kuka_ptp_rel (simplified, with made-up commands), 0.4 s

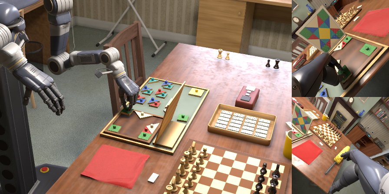R joints 96 67 -38 111 81 -108 -1, 324 -449 362, 0 0 -100, 100 0 0, 96, tips 15 -12 123, 21 106 124, 4 106 125, -13 107 122, -28 104 102. L joints -29 0 13 107 5 -70 -7, 430 82 53, 0 -1 -100, -92 39 0, 2, tips 15 -33 124, 16 -56 126, 7 -44 66, -10 -41 58, -22 -40 53. Torso joints 585. Base. Camera 873 -1413 1024, -20 84 -51, 97 25 2

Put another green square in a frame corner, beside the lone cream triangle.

L: PTP_REL {A1 0.07, A2 -1.16, A3 -0.01, A4 -0.05, A5 -0.12, A6 2.74, A7 0.85}
L: GRIP(0.0)
